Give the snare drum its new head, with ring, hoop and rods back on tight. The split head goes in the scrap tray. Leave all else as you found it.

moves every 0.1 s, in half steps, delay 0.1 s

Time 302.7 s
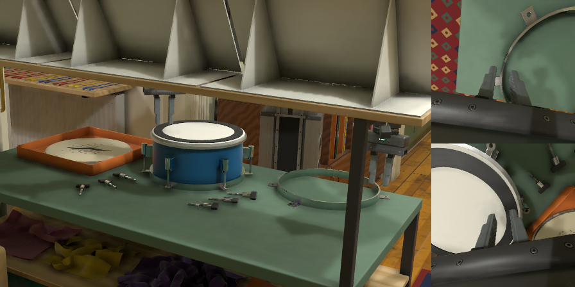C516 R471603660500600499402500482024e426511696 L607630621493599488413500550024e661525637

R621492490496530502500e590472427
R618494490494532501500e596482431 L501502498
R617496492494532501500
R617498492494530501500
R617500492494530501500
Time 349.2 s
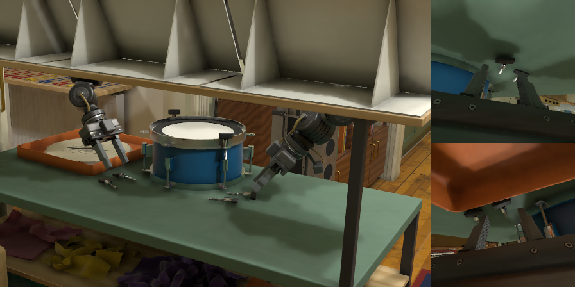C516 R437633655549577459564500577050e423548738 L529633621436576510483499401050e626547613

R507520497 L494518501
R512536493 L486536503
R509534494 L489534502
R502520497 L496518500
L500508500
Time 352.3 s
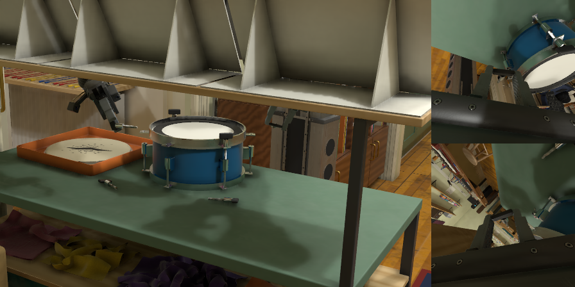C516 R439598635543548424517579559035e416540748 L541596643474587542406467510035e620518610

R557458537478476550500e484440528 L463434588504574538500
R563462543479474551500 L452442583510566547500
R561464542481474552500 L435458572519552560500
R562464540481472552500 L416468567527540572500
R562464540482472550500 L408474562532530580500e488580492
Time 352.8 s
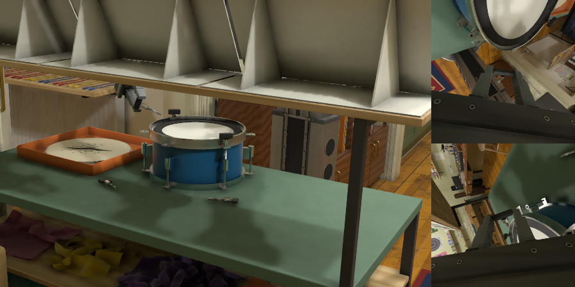C516 R455586646537552423464585539035e413525754 L527581665469570564451431553035e610515609

R560466536482472550500 L407476557527526584500e476590497
R550478522485470550500 L420484554513524580500e468580501
R538490503486466548500 L442496550496522573500e465558503
R526504478487464546500 L469512544473526564500
R517518463487462546500 L492526542457532556500
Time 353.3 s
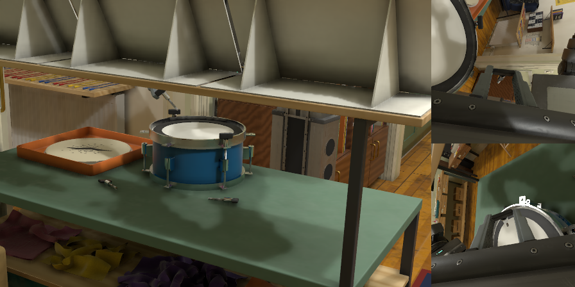C516 R468580651534556425421561510035e414514753 L507578680453535581523416549035e602534608

R511522457486460544500 L503528540449536550500
R509522456487460542500e528492445 L505528541445540548500
R509522456486460541500e532490442 L505530541446544546500
R508520458486460541500e530500450 L507530540450548544500
R509520456486460541500e525516457 L508528539451550542500
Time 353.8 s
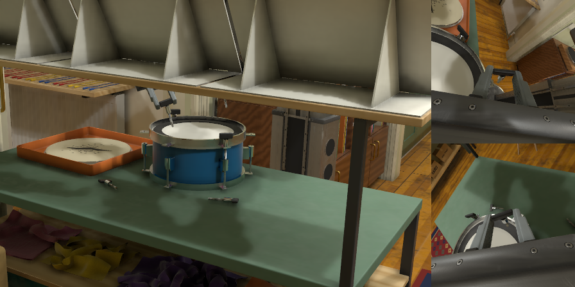C516 R471587639538562431407523470035e421511738 L508585692463553576574468559035e589529609

R510520459486462536500e527512458 L507524538456550538500
R506512475490474522500 L504516524473532523500
hold
L502500501499502502500
hold
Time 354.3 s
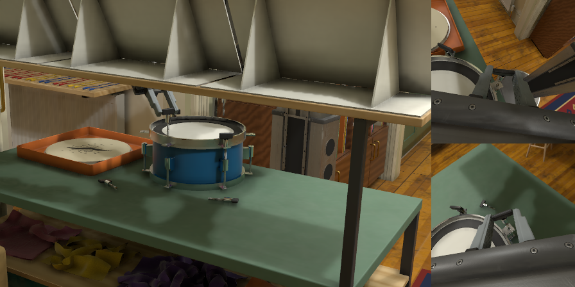C516 R473590632540564434414500449035e427513729 L509590698471564571592500539035e577524612

hold
hold
hold
R499500502
hold
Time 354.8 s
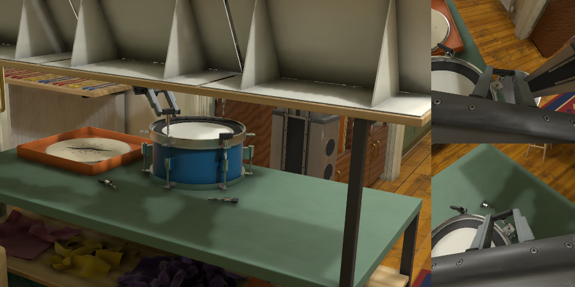C516 R473590632540564434414501449035e427513729 L509590698471564571592500538035e577524612

R501500503
hold
R499500502499500502500
hold
R499504502 L500506500
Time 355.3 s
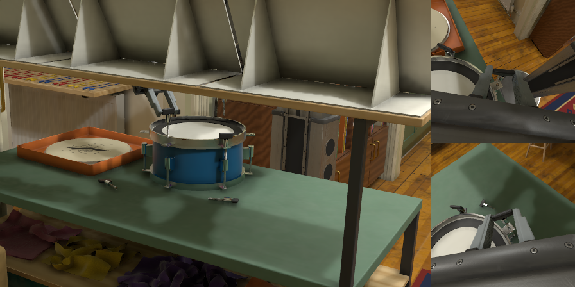C516 R473590633539564434414500449035e427513730 L509590698471564571592500538035e577524612

R498514503 L501516498
R496520502 L503522499
R497518501 L501518498
R499516502 L500516500
R502516501 L502516501
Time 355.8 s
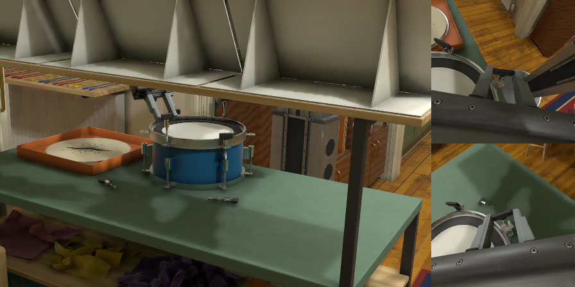C516 R472594633539564434414500449035e426516730 L509594697471564571592500538035e577527612

R502512501 L502514501
R500506500
hold
hold
hold
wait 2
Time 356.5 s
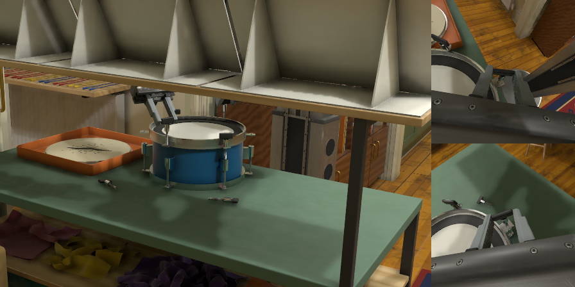C516 R472596633539564434414500449035e426518729 L509596698471564571592500538035e576529612

L499498502
hold
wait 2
R502514501500510500500 L500514500501506498500e486500503
R502528501502520501500 L500528500500514500500
R502532501500522500500 L500532500500514500500
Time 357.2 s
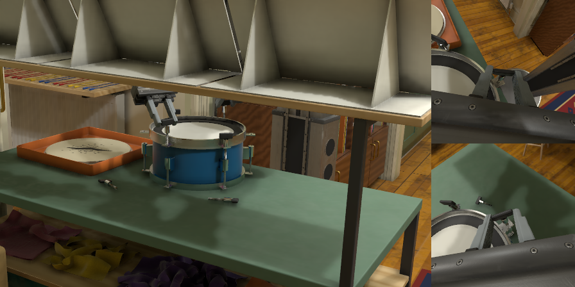C516 R472599633536565432412500453035e426519729 L509598698473564572594499535035e575529612

R501526498500518500500 L500528500500512500500
R503524499500512500500 L502524501
R502518501 L502518501498504499500
R499508502500510500500 L502510501498508499500
R499504502500518500500 L501508498498518499500
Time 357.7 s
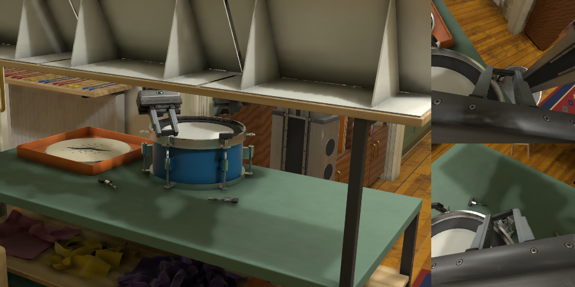C516 R473604633527564428406500465035e427524728 L509604698479564574596500527035e571532614

R499504502500526500500 L501508498498526499500
R499504502500530500500e510500485 L499506502498528499500
R497502501500520500500 L499506502497520501500
hold
hold
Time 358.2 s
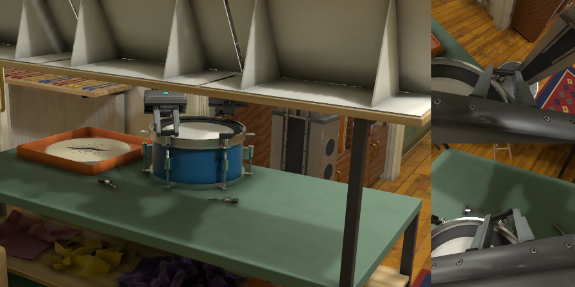C516 R473604633513564424401500483035e428524726 L510604698494564577600500508035e564529616

hold
R500500500 L500500500
R500496500 L499496502
hold
hold
L501498503
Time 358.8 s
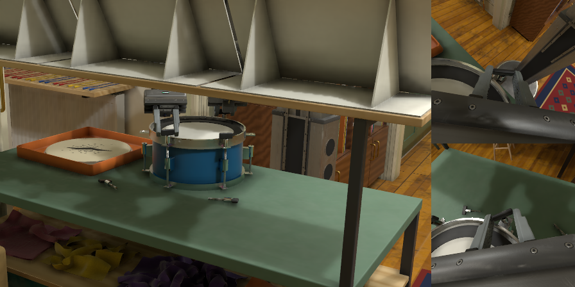C516 R473604633512564424401500483035e429524726 L509604698494565576600499508035e564528617

hold
hold
R499498502 L499498502
L499496502
R499496502
R502494501 L500496500
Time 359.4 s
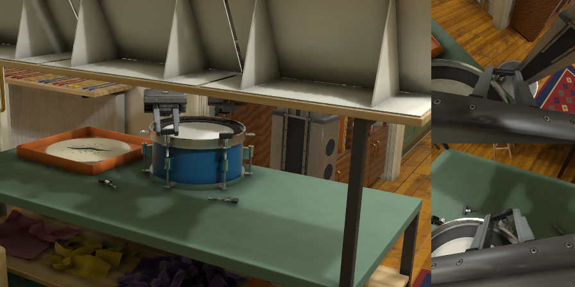C516 R472604633512564424401500483035e428524726 L509603698494564576600500508035e564528616

R503482499 L501482498
R503466499 L503464499
R502448501 L502448501
R499444502 L501444503
R500462500 L502464501
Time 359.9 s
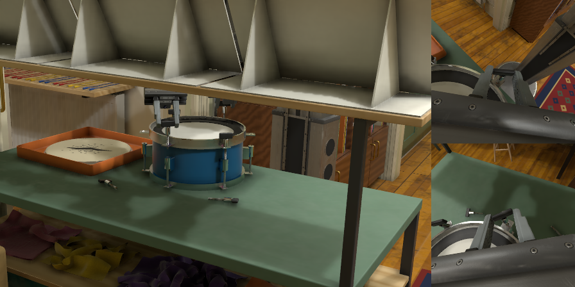C516 R473597633512564424401500484035e428518727 L509596698494565576600500508035e565524616

R500488500 L500488500
hold
hold
hold
L502500501
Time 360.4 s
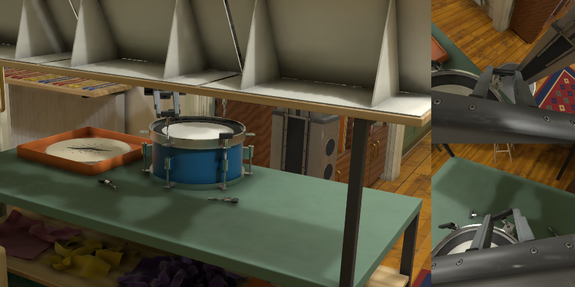C516 R473592633513564424401500483035e428515728 L509592698494564576600500508035e566521616

hold
hold
hold
R498504499 L500506500
R497508501e502500497 L498512499
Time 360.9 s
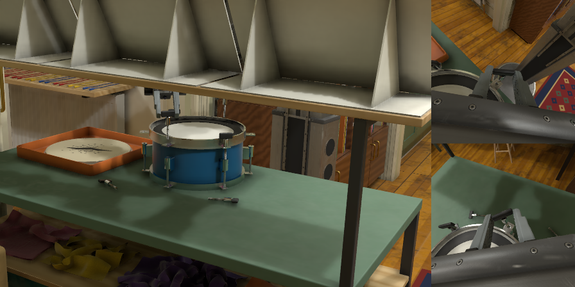C516 R473592633512564424401500483035e428515728 L510592698494564576600500508035e566521615

R499510502 L498514499
R500512500 L500514500
R500516500 L502514501
R500516500 L500514500
L500510500
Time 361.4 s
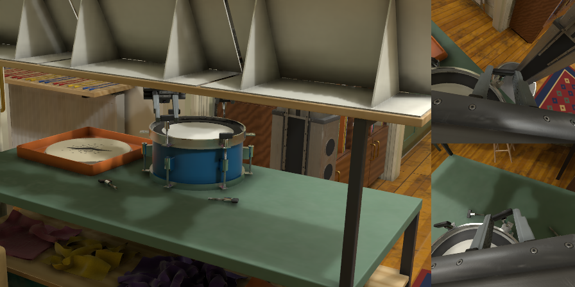C516 R472595633512564424401500483035e428516727 L509595698494564576600500508035e566523616

hold
hold
hold
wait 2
L498500499
hold
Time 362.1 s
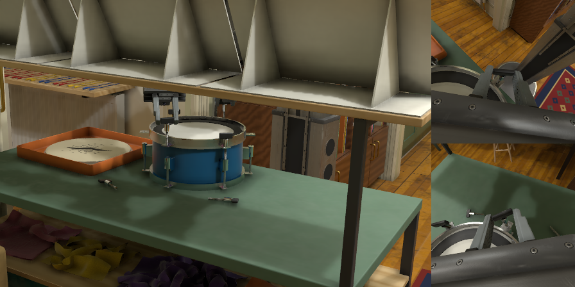C516 R472596633512564424401500483035e428517727 L509596698494564576600500508035e565524616

hold
hold
R502514501500490500500 L500512500500488500500
R502528501502480501500 L502526501500478500500
R500532500500478500500 L502530501500474500500
R501528498500480500500 L500528500502478501500
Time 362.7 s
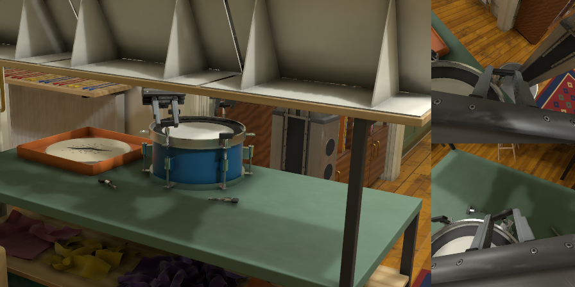C516 R472599633518565426403499476035e427520727 L509599698488565575599500516035e568527615

R502524501 L500524500502486501500
R500518500 L500518500500498500500
R499510502498508499500 L500510500500508500500
R499504502500518500500 L500508500498518499500
R499504502502528501500 L500506500497526501500
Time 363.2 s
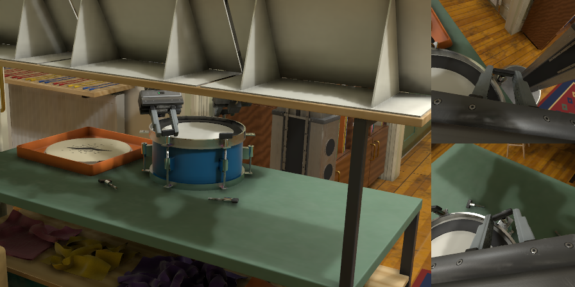C516 R473604633523564426405499470035e427525728 L509604698482564575597500524035e571533614

R498506499503530499500 L500506500497530501500
R498504499501520498500 L500506500497524501500e461480516
Re506496490 L500506500
hold
hold
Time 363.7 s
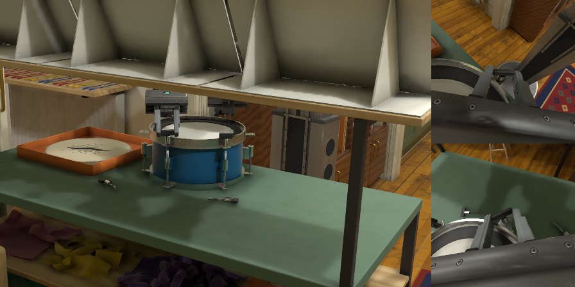C516 R472604633509563423401500488035e429525725 L509604698495564577600500507035e564529617

R500500500 L500500500
R500498500 L500498500
R500496500 L500496500
hold
hold
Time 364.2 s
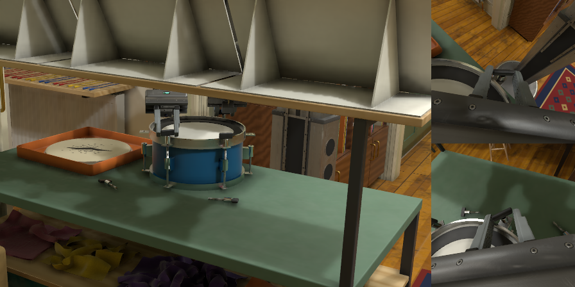C516 R472604633509564424401500488035e429524725 L509604698495564577600499507035e563529617

hold
R500498504500500500517
R498496506
R500496504
hold
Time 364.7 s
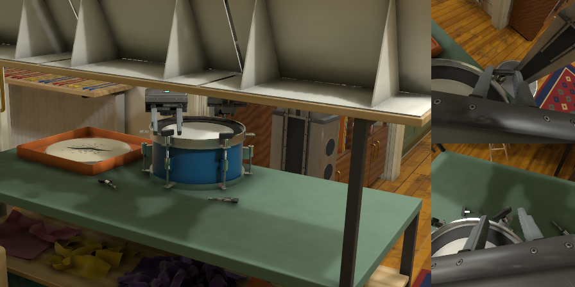C516 R472603634509564424401500488052e429523726 L509604698495564576600499507035e563529617

hold
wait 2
R500500500502478501500
R500500500504458500500
R497498501502454501500
R498500499498458499500
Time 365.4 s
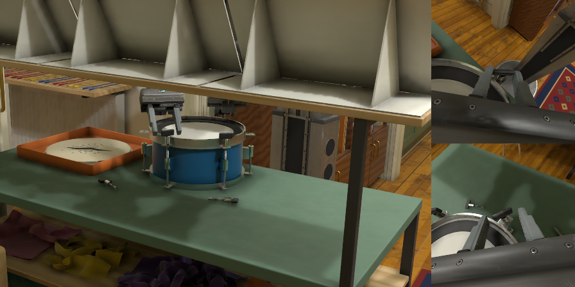C516 R472603634523566428405500469052e427522727 L509604698495565576600499507035e563529617

R502504497498468499500
R504506493498478499500e498524503 Le502498501
R505502496498488499500e497522505
hold
hold
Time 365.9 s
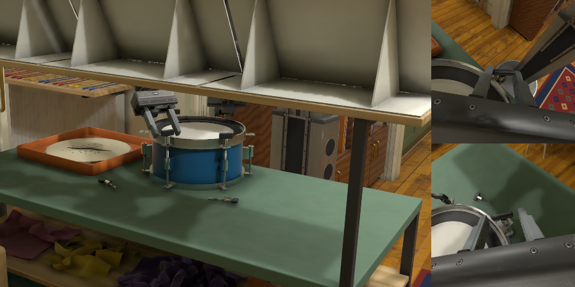C516 R473604632539564434414500449052e426526729 L509604698495565576600499506035e563529617

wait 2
R500500500
R500500500500500500460
R502500501500500500460
R502500501500500500460
R500500500500500500464
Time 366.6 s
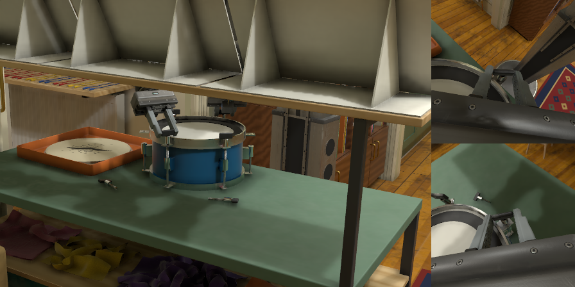C516 R473604633539564434414500449035e426526729 L509604698496565576600499506035e563529617

hold
hold
hold
hold
R500498500
R500496500
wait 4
R500494500
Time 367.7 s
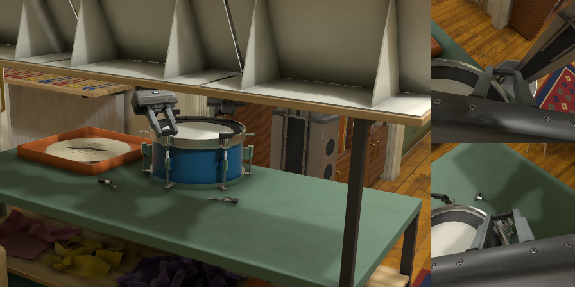C516 R473604632539565435414500449035e426526729 L509604698496565576600499506035e563529617

R500490500
R502486501
R502482501
R500476500
R501476503
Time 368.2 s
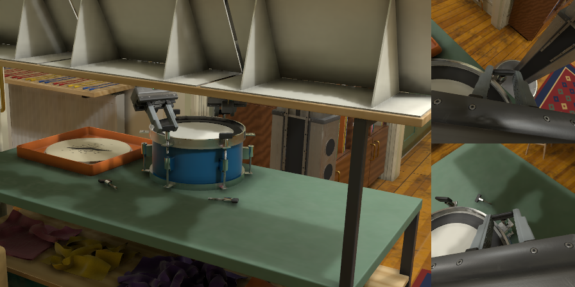C516 R473600632539565434414500449035e426524729 L509604698496565576600499506035e563529617

R501484503
hold
hold
hold
R500520500
R500538500
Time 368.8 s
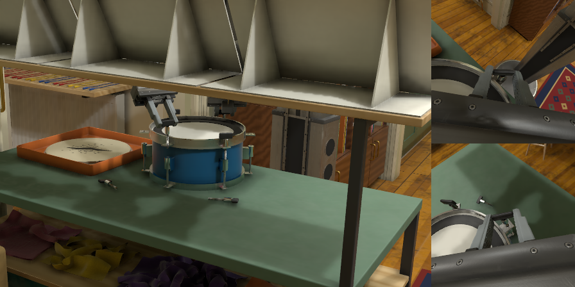C516 R473598633539565434414500449035e426522730 L509604698496565576600499506035e563529617

R502536501
R499522502500504500500
R502510501500516500500
R499508502500532500500
R499506502503540499500
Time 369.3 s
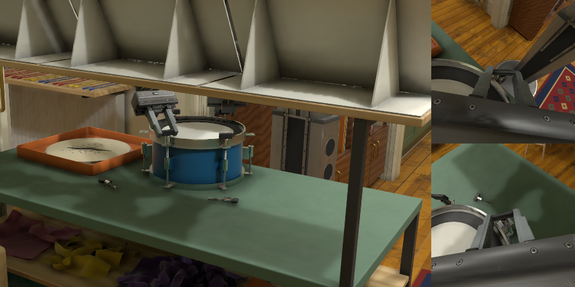C516 R473604632537564432412499452035e426527729 L509604698496565576600499506035e563529617

R499506502503540499500
R499506502502538501500
R499506502503534499500e516496479
R499506502503522499500
hold
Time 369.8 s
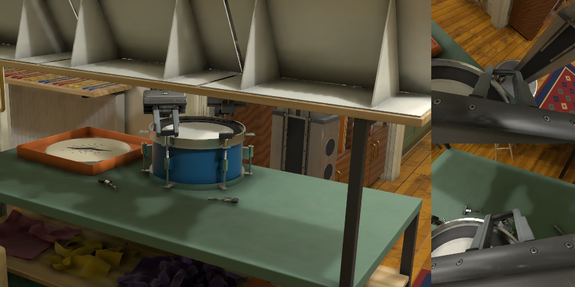C516 R473604632512564424401500485035e428528727 L509604698496565576600499506035e563529617

hold
R499502502
R500498500
R500496500
R500496500500502500500
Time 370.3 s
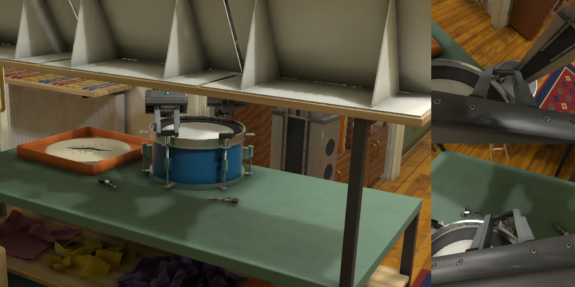C516 R473604632510564424401500487035e428527726 L509604698496565576600499506035e563528617

hold
hold
hold
hold
hold
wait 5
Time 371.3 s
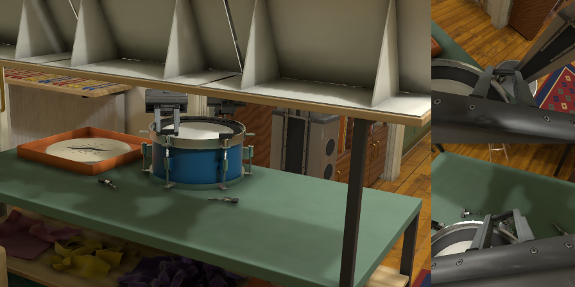C516 R472604632509564424401500488035e428527726 L509604698496565576600499506035e563528617

hold
hold
hold
R499494502
R499488502
R502482501
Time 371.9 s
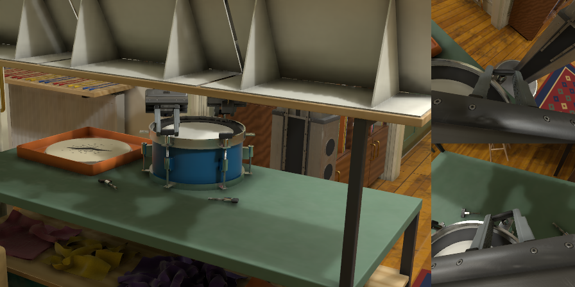C516 R472603632509564424401500488035e428527726 L509604698496565576600499506035e563528617

R502480501500496500500
R502486501502486501500
R501490503503476499500
R501494503503474499500
R501494503502474501500
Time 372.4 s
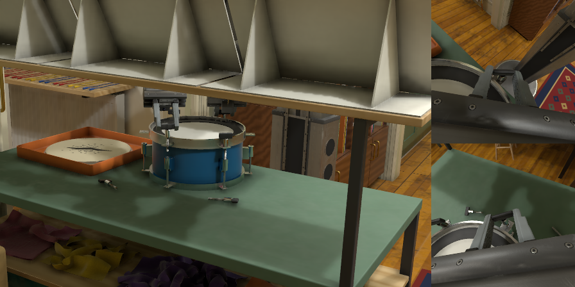C516 R473600632516565426402500479035e427523728 L509604698496565576600499506035e563528617

R501492503500472500500
R501492503498472499500
R501494503498474499500
R500494504498476499500
R501494503498486499500
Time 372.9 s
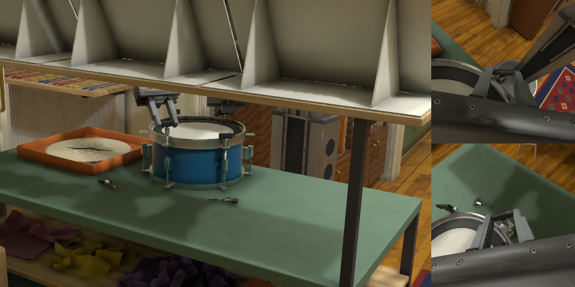C516 R473598632534565432411500455035e425523730 L509604698496565576600499506035e563528617

R501498503
hold
hold
R499520502
R498538503
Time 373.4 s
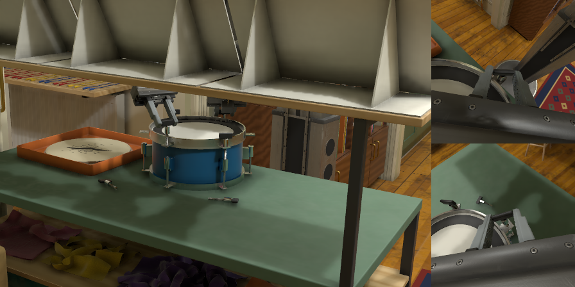C516 R473598633539564434414500449035e425523731 L509604698496565576600499506035e563528617

R498536503
R499522502500502500500
R499510502502516501500
R499508502502530501500e503500495
R499510502503536499500
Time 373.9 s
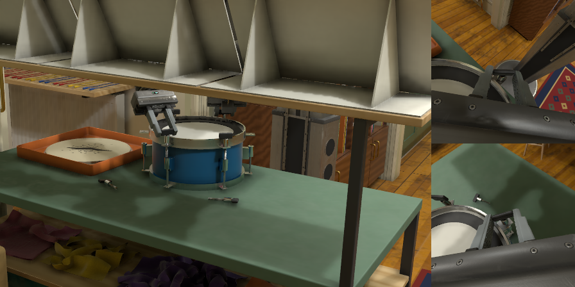C516 R472604633536564432411500453035e425528730 L509604698496565576600499506035e563528617

R501510503503536499500
R501510503503536499500
R501510503503534499500
R501508503503522499500
hold
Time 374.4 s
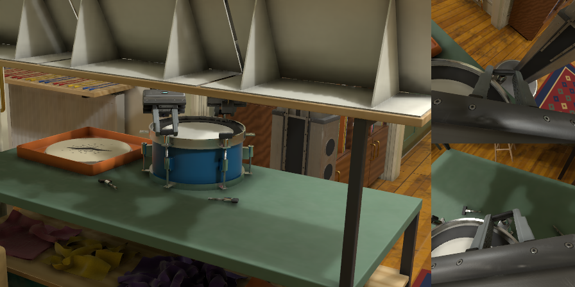C516 R472604633511563423401499485035e427528728 L509604698496565576600499506035e563529617

hold
R501502503
R501498503
hold
hold
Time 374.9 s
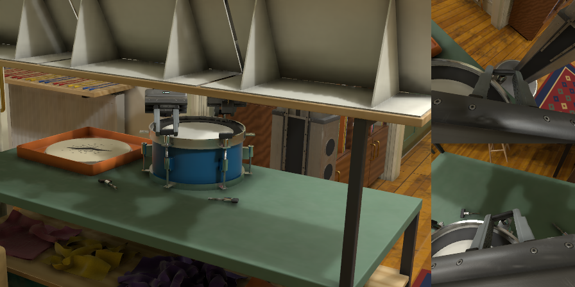C516 R472604633509564423401500488035e427528727 L509604698496565576600499506035e563529617

R501496503
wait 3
R501494503
R501488503
R501482503501498498500
R501480503503494499500
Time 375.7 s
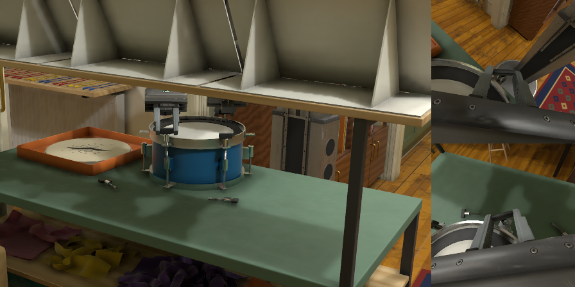C516 R472603633509564424401500488035e427527727 L509604698496565576600499506035e563529617

R502484501502486501500
R502490501502478501500
R502492501503474499500
R502492501502474501500
R503492502500474500500
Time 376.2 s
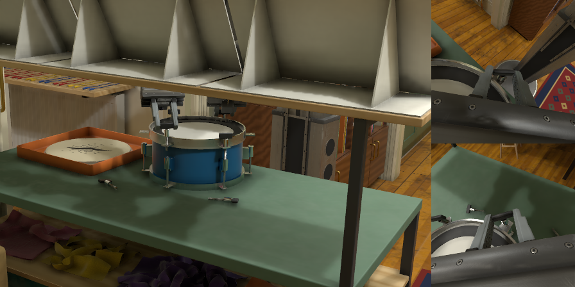C516 R472599632520565427404500474035e426524729 L509604698496565576600499506035e563529617

R502494501500474500500e499490502
R501494503498472499500
R502492501497476498500
R501496503498486499500
hold
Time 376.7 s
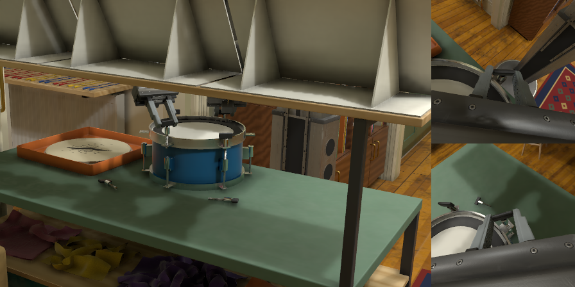C516 R473598632537564433413500451035e425523730 L509604698496565576600499506035e563529617

hold
R502500501500500500500
hold
R502510501
R500530500
R500538500
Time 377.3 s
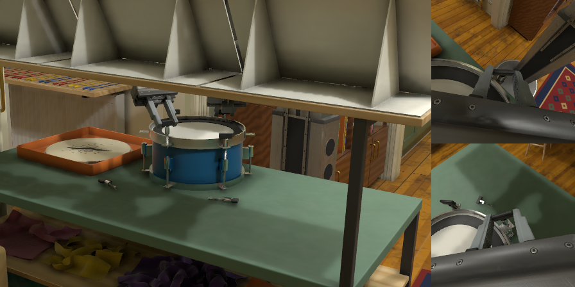C516 R473598632539564434414500449035e425524730 L509604698496565576600499506035e563529617

R500528500
R502516501500508500500
R500506500500524500500
R500506500503536499500
R500506500503540499500
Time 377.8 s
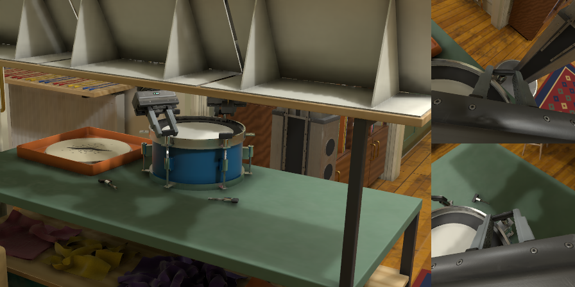C516 R473604632534564431411499455035e425528730 L509604698496565576600499506035e563529617

R500506500500540500500
R499506502501540498500e515500481
R499504502503530499500
R500504500502514501500
hold
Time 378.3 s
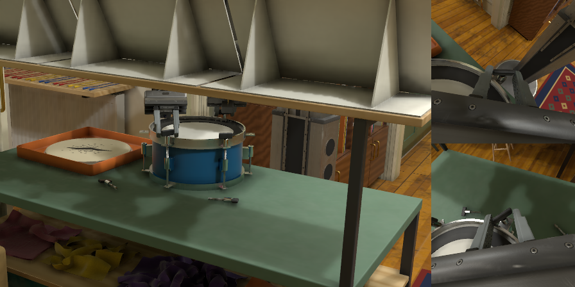C516 R473605632510564424401500487034e428529727 L509604698496565576600499506035e563529617

hold
R500500500
R500498500
hold
hold
R500496500
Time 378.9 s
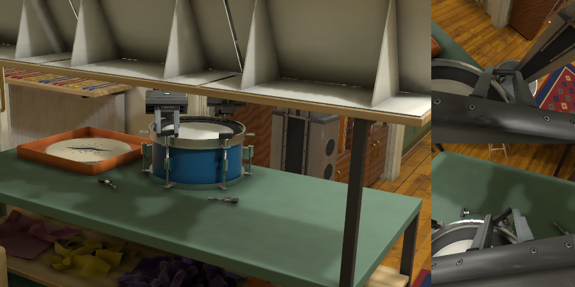C516 R473605632509564424401500488034e428529727 L509604698496565576600499506035e563529617

hold
hold
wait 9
R501494503500500500518
R500490507
hold
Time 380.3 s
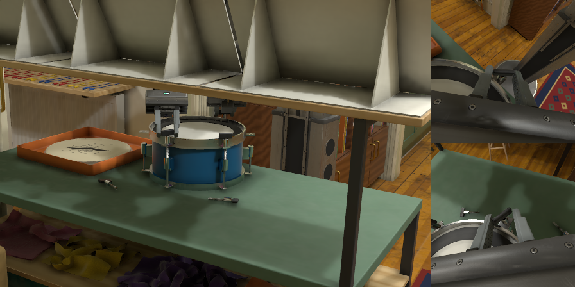C516 R472604633509565424401499488035e428528726 L509604698496565576600499506035e563529617

hold
hold
hold
hold
hold
hold
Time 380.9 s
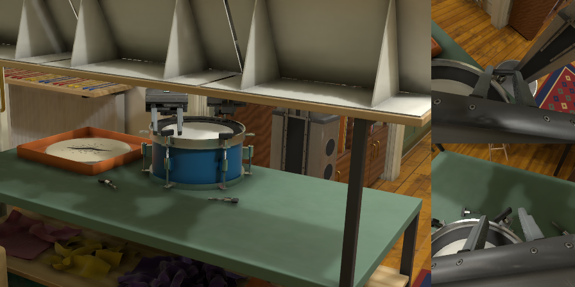C516 R472603633509565424401500488052e427527727 L509604698496565576600499506035e563529617

hold
R499500502502478501500
R499498502504454500500
R496498502503448499500
R499500502498454499500
R501502498497466498500
